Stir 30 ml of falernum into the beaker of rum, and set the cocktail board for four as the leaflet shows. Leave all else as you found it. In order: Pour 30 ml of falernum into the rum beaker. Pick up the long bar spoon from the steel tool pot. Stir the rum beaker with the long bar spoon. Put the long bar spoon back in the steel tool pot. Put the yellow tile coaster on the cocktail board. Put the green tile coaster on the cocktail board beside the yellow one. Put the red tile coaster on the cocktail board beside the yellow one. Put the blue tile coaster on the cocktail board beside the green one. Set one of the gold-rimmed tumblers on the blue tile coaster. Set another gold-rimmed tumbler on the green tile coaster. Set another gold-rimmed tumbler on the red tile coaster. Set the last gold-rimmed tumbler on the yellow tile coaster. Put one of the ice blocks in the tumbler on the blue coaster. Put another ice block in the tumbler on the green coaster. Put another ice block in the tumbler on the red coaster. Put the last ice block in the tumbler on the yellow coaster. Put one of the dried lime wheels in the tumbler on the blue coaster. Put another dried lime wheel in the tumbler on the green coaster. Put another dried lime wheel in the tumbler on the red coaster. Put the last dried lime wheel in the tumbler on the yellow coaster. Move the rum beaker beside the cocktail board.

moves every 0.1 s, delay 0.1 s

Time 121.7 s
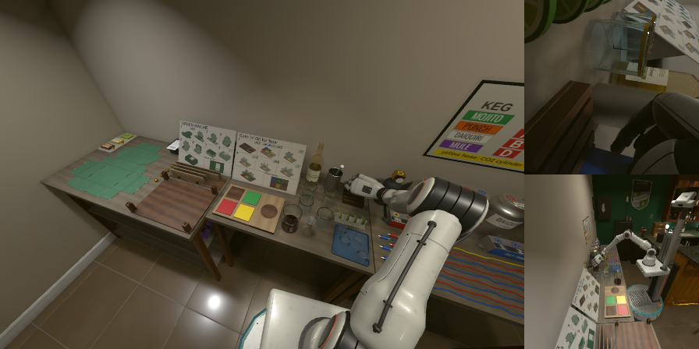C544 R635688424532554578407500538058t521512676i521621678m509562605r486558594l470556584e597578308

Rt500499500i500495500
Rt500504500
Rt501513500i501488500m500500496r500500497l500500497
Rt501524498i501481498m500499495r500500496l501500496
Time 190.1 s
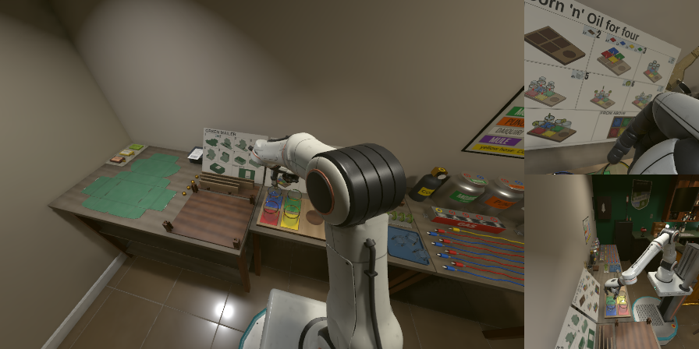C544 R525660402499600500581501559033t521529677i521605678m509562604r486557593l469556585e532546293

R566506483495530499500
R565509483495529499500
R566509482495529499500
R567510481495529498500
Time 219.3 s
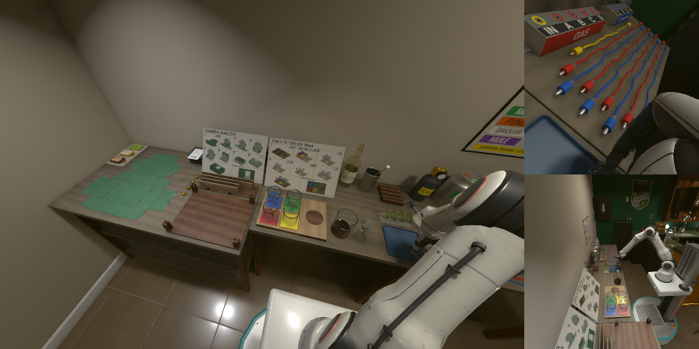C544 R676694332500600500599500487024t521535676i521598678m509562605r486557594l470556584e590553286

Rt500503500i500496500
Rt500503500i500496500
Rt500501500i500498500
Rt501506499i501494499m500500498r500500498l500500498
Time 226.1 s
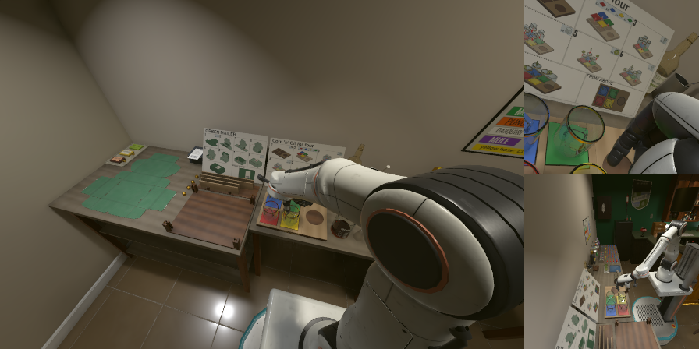C544 R536666372500600500569500572029t521532676i521601678m509562602r486558592l470555583e541536270

Rm500500503
hold
hold
R510500500500503500500t500503500i500498500
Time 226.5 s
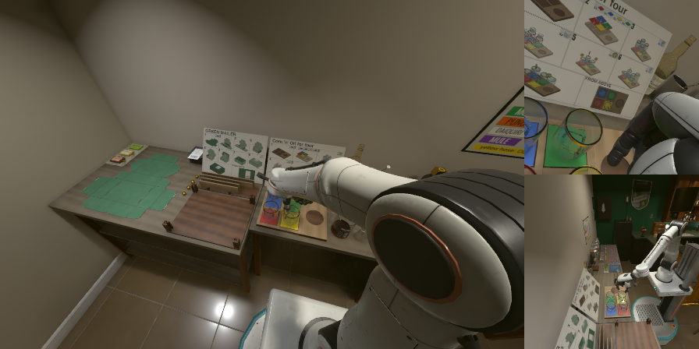C544 R536664372500600500569500572028t521532676i521601678m509561605r486557594l470555584e541535268

R520502502499507500500t500508500i500493500
R532504504498511500500t500512500i500489500
R543505506498515499500t500511500i500489500
R553505507499518499500t500506500i500492500
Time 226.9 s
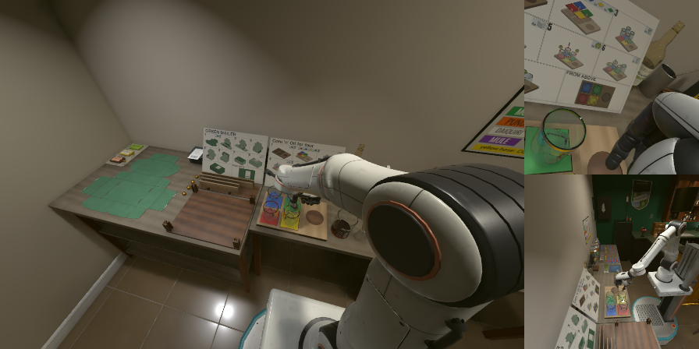C544 R546665374500600498578501563016t521541677i522594678m509561606r486557594l470555584e542536271

R560506507499520499500t500502499i500497499m500500499r500500499
R561507506499520499500t500499500i500499500m500501500r499500500
R561507506500519499500t500503500i500497500
R562506506500519498500t500502501i500498501r500500501
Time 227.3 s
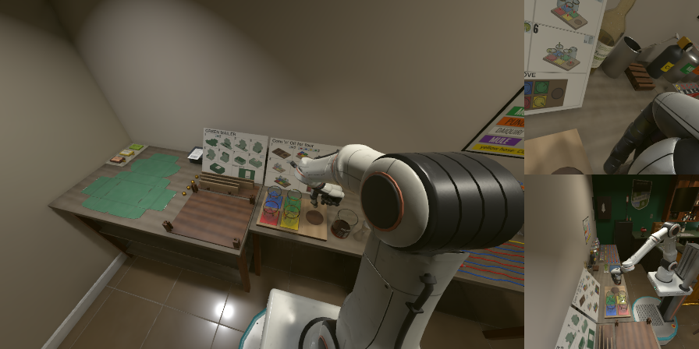C544 R571669377499600495592503538010t521544676i522589678m509562605r486557593l470555584e545539281

R563506505500519498500t500501500i500499500
R562506504501517498500t501504499i501495499m500500499r500500499
R562506503501516498500t500501500i500498500m500499500r500501500
R562506501501514497500t500504499i500496499m500499499r500500499
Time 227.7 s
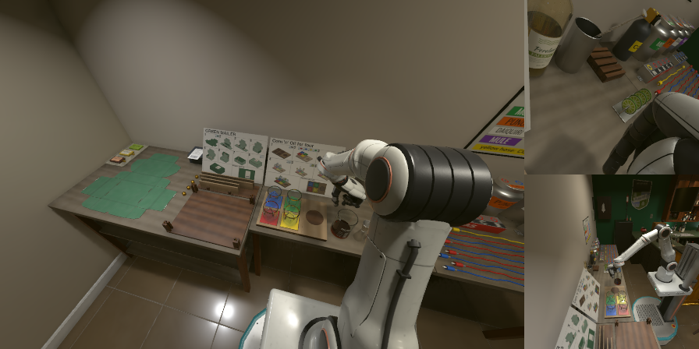C544 R597672380498600496599503512005t522548676i523585678m509562605r486557593l469555584e552543291

R563506500501513497500t501507498i501494498m500500496r500500496l501501497
R562506498501512497500t500499500i500501500m499500500r500500501l501500500
R561506497501511497500m500500501r500500501
R561506497501510496500
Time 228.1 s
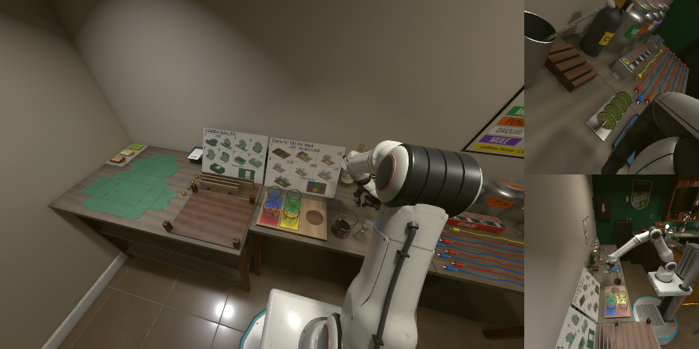C544 R624675381498600496600501493000t522551675i523582677m509562604r486557592l470555583e563550299

R560505497502509496500m500500501l500500501
R554504497502508496500
R545503497502506497500
R531502498501504497500
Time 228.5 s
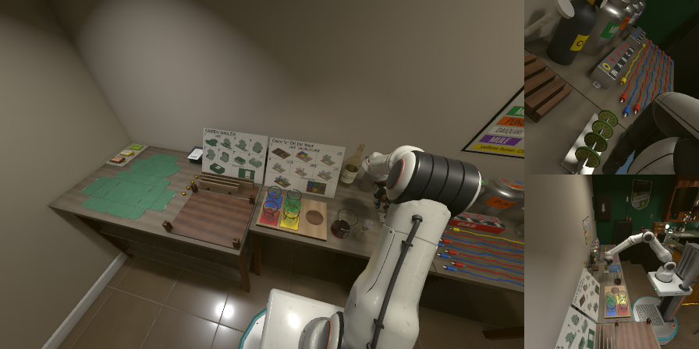C544 R648677380501600498598499480004t522547676i523584678m509562606r486557594l470555584e574557305

R520501498501503497500
R509500499
hold
hold
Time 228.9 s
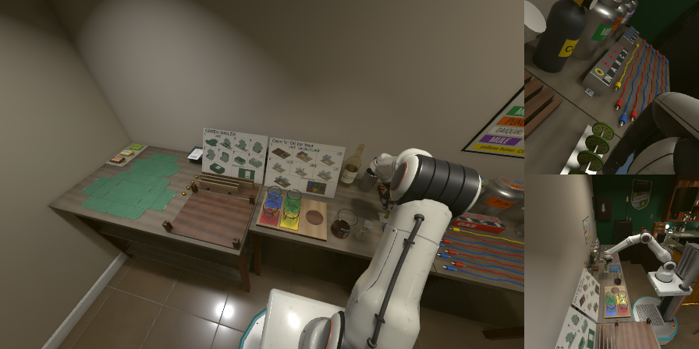C544 R656678380503600499597497477004t522547676i523584678m509562606r486557594l470555585e578561306

hold
hold
R499499499
R498499499
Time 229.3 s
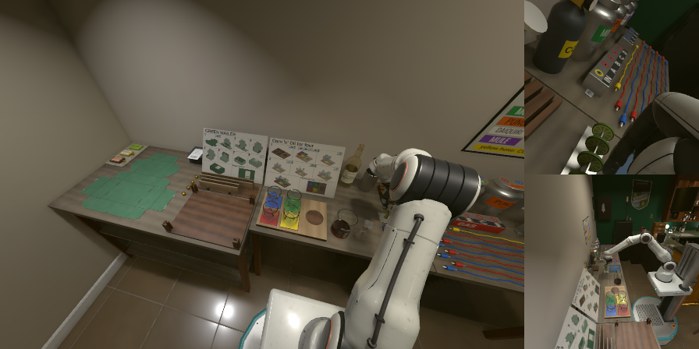C544 R656678380503600499597496477004t522547676i523584678m509562606r486557594l470555585e578561306

hold
hold
hold
R505504501
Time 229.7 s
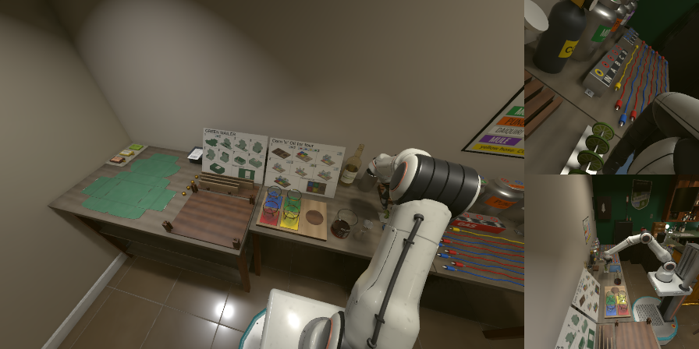C544 R656678380504600499597496477004t522547676i523584678m509562606r486557594l470555585e578561306

R510511502
R513520502
R512524501
R507522500
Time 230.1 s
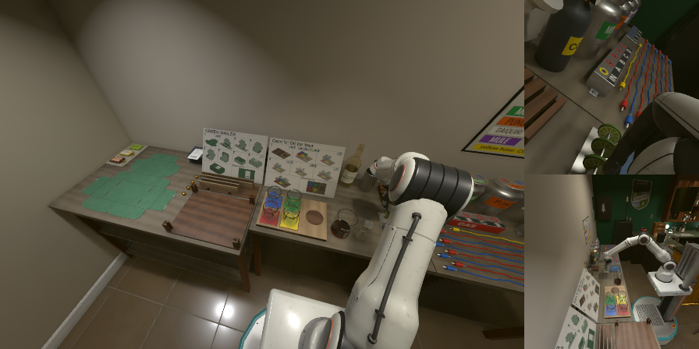C544 R660684381503600499597497477004t522547676i523584678m509562606r486557594l470555585e581565309

R502515500
R499507499
hold
Rt500500501
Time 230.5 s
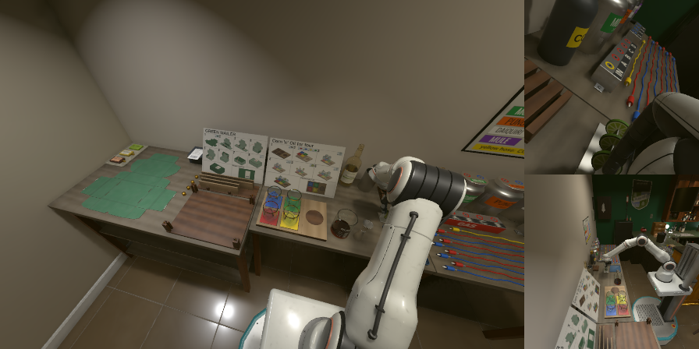C544 R662690381503600499597497477004t522548676i523584678m509562606r486557594l470555585e583569311

hold
Rt500501501i500499501
Rt500505500i500497500
Rt500505500i500496500
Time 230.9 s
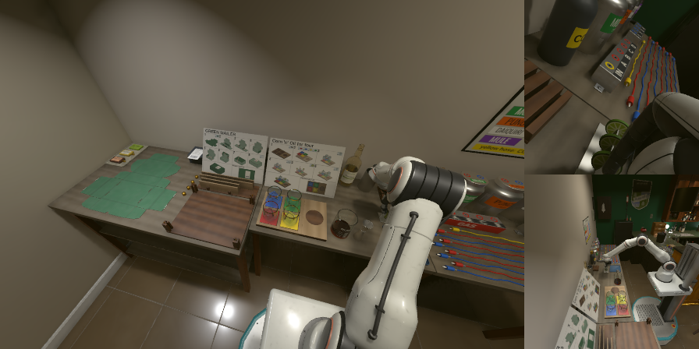C544 R662690382503600499597497477004t522548677i522585678m509562606r486557594l470555585e583569311

Rt500506500i501494500
Rt499506499i500496500
Rt500506499i501495500
R500500498t499506500i500495500
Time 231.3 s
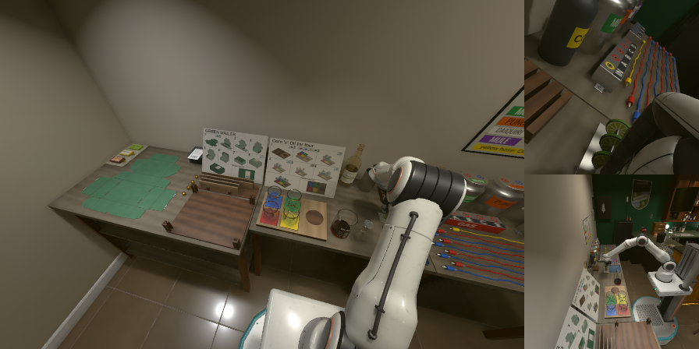C544 R661690382503600499597497477000t522554677i523579678m509562606r486557594l470555585e583569311

R500492498t500503499i500496499
R500481498t500507497i501492496m500500496r500500497l500501497
R500469499t502513495i503487494m500499495r500500496l501501496
R497463500t502514495i502487495r500500496
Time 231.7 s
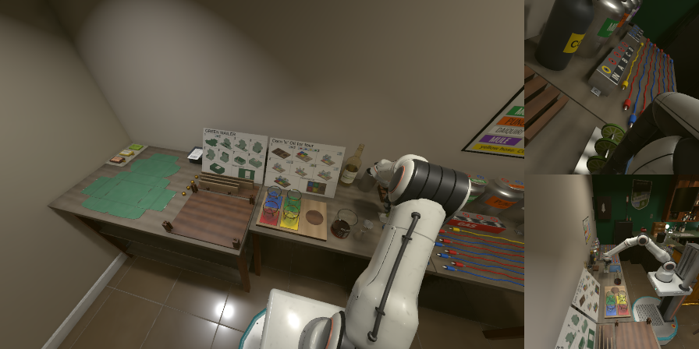C544 R661686381504600499597496477000t521555677i523577678m509562605r486557593l470555584e582567310

R484460503i502488496m500500495r500500496l501501496
R469462507500500500500m500500495r500500496
R453470512500498500500t502512496r500501496l501501497
R442480515499497500500m500500496r500501496l500501497
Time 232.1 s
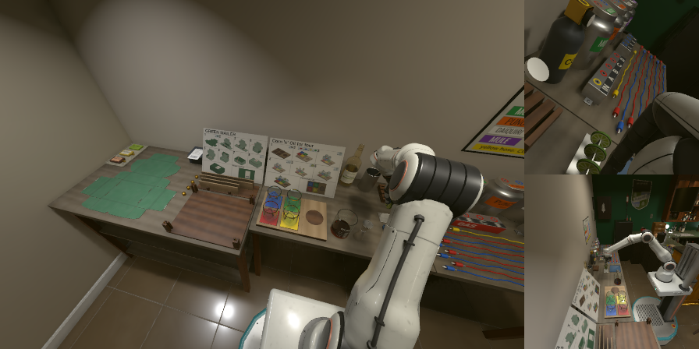C544 R653669384504600500597496477000t521556676i523577678m509562597r486557587l470557578e576559305

R437486516499495501500m500500496r500501496l500501497
R438489515499494502500
R437490515499494502500m500500496r499501496l500501497
R436491515499493502500
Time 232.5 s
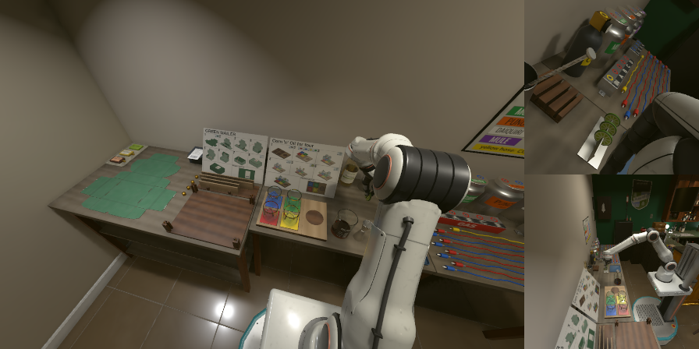C544 R630663389504600500599496484000t521556676i523577678m509562594r486558583l470558575e564553303

R435491515499492501500m500501497r499501497l500501498
R436491514499491501500m500502498r500502498
R435492514499490502500
R435492514499489502500
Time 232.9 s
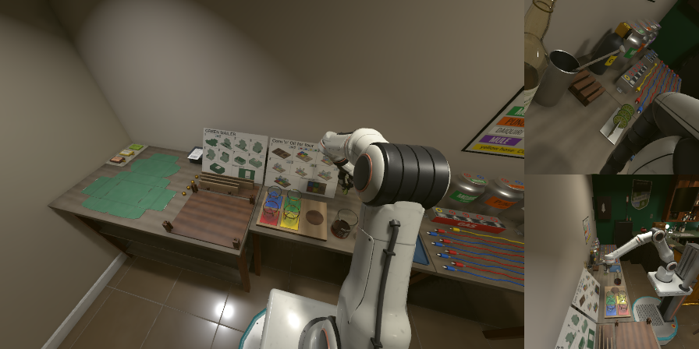C544 R602659395504600499600496495000t521556676i523577678m509563590r486559580l469559573e554550301

R437492513500489501500
R436492512500489501500
R436493512500488502500
R436492512500487502500
